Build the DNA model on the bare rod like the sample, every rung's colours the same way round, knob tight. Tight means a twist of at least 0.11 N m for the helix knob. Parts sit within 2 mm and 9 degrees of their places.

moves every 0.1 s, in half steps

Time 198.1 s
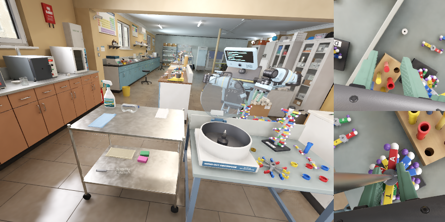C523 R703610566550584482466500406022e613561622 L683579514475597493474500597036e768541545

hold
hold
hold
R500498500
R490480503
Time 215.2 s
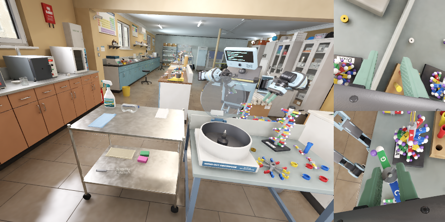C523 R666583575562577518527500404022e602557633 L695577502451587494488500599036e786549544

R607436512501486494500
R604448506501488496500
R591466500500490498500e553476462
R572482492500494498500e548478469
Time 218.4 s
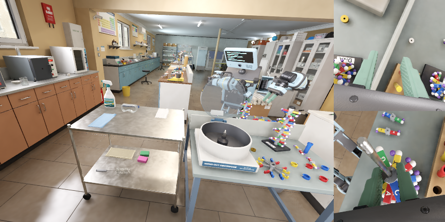C523 R702600568562574526539501408022e623567616 L695577502450587494488500599036e786549544

R500518500
hold
R498508500
hold
hold
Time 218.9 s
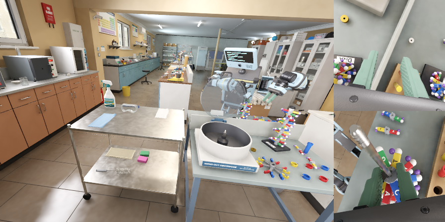C523 R702602568563573526539500408022e622568616 L695577502451587494488500599036e786549544

R500500500500500500500
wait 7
R500500500500500500514
hold
hold
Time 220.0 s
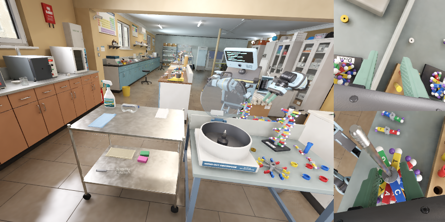C523 R702602568563573526539500408032e622568616 L695577502451587494488500599036e786549544

hold
R496496499 L503504508500504502500
R483480494500500502500 L513518535501518506500
R470462488500502502500 L527532563501534508500
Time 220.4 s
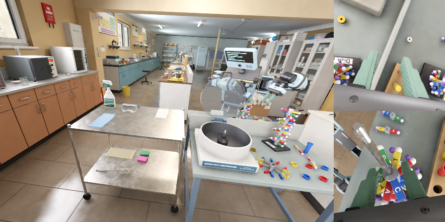C523 R701601567562574526539500408036e622567616 L696579505449586497494500600036e789551544

R466456488498504502500 L540546587502546512500
R463462495498510502500 L546556605502554514500
R456476502499524506500 L552562612504558512500e572542523
R449488509497538510500 L555564612503560508500e564534524
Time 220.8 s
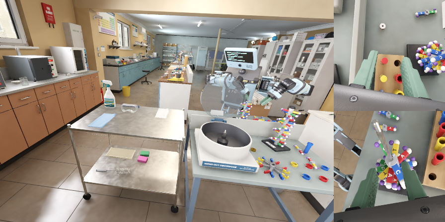C523 R694594565563575522533500405036e616562620 L704588523444582514525500597036e805561547

R447498513498550514500 L557564609503560506500
R447504513500558516500 L563568609505558503500
R453506510500560516500 L569568604504556501500
R457506508502560516500e465446553 L572568601504556501500
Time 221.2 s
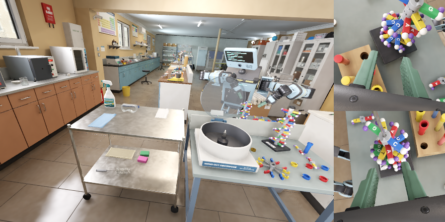C523 R681593568556583494490500401036e603555632 L718604549454579540567500575036e815568553

R459506508504560516500e476442548 L576568599504556501500
R461508509506560515500 L578566596505554503500
R463510511508560513500 L579564594505552503500
R459512514510562511500 L581566594506550501500
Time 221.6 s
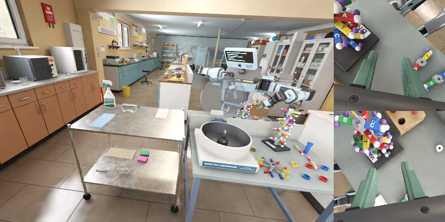C523 R673595570540588475448500415036e599543641 L734618570472577557590501543036e823572559

R456512516509562509500 L577564589506548501500
R450516519507560507500 L569560577506542501500e516506516
R443520526507562505500 L554552559504532499500
R440524530506562503500 L538542539502522500500
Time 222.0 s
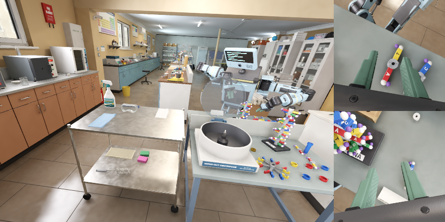C523 R664598573523591467419500442036e598535649 L748630585489575566599500516036e828574563

R442524530504556501500 L519524522502512500500
R445522528504548501500
R457518524502538502500e483510523 L500500500
R468512518502528502500
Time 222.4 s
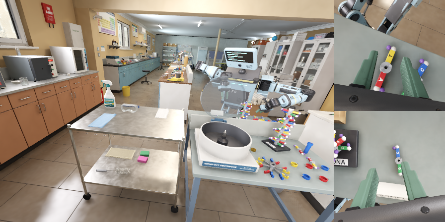C523 R651603579508593463403500477036e595534656 L751634589494574567600500508036e828575563

R483506508502514500500
hold
R500502500500500500500
hold
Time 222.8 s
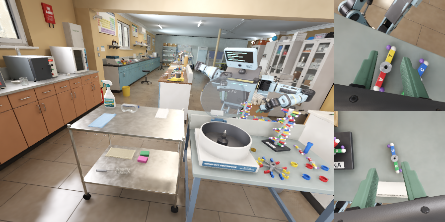C523 R648604581505593463401500486036e594535657 L751634589494574567600500508036e828575563

hold
L502522502
L505542503
L503550506
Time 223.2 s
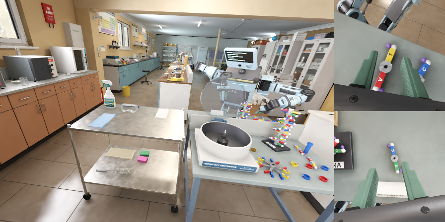C523 R648604581505593463401500486036e594535657 L752639589494574567600500508036e828576563

L503548504498502498500
L501542504
L501536504500500500500
L501528504
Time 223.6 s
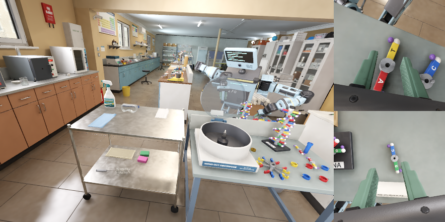C523 R648604581505593463401500486036e594535657 L752648590495574567600500508036e826579561

L500520502
L500512502
hold
L500502500
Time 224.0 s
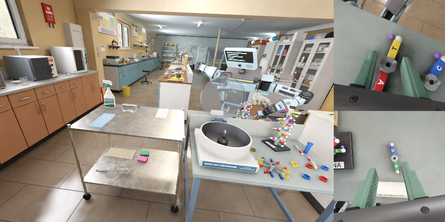C523 R648604581505593463401500486036e594535657 L752651591495574567600500508036e825580561

hold
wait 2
L500500500500500500464
hold
hold
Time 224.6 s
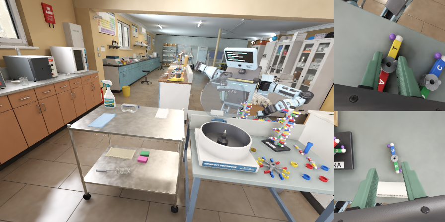C523 R648604581505593463401500486036e594535657 L752651591495574567600500508023e825580561

hold
L500486498
L501458496
L497438490500502500500
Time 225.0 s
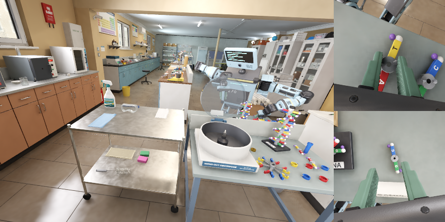C523 R648604581505593463401500486036e594535657 L752647590495574567600500508022e826579562

L488432484500504500500
L476422475500508500500
L465406468500510500500e470478472
L459394463500510500500e459474465
